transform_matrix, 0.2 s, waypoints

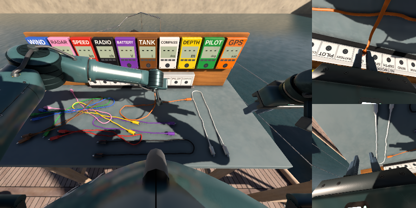R 362 -333 148, 35 0 -94, 0 100 -1, 31. L 604 6 64, 72 1 -70, 0 100 1, 13. Base. Head 0 46. Camera 110 0 440, 70 0 -72, 0 -100 0
right matrix: -0.939 -0.002 0.345 0.362 -0.004 1.000 -0.005 -0.333 -0.345 -0.006 -0.938 0.148; gripper: 0.031
left matrix: -0.697 -0.005 0.717 0.604 0.001 1.000 0.008 0.006 -0.717 0.006 -0.697 0.064; gripper: 0.013
base: 0.000 0.000 0.000
head: 0.000 0.801

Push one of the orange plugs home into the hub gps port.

right matrix: -0.938 -0.002 0.345 0.362 -0.004 1.000 -0.005 -0.333 -0.345 -0.006 -0.938 0.148
left matrix: -0.695 -0.006 0.719 0.611 -0.002 1.000 0.007 0.006 -0.719 0.003 -0.695 0.058; gripper: 0.000
